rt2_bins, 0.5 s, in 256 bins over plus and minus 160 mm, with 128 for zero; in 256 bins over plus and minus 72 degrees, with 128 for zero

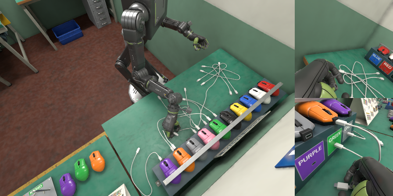R 426 -548 -2, 47 -16 -87, -33 -94 0, 11, tips 18 29 106, 18 65 108, 7 44 74, -10 40 66, -21 39 60. L 401 72 96, 50 -72 -47, -82 -57 0, 10, tips 17 -29 106, 17 -65 108, 6 -43 74, -10 -40 66, -21 -39 59. Base. Camera 408 -801 855, -24 42 -87, 91 41 -5

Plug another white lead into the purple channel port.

0 128 128 127 128 128 128 246 128 132 128 128 124 128 128 128 128 128 128 128 128 128 128 128 128 128 128 128 128 229 128 128 128 128 128 128 128 128 128 128 128 128 128 128 128 128 128 128
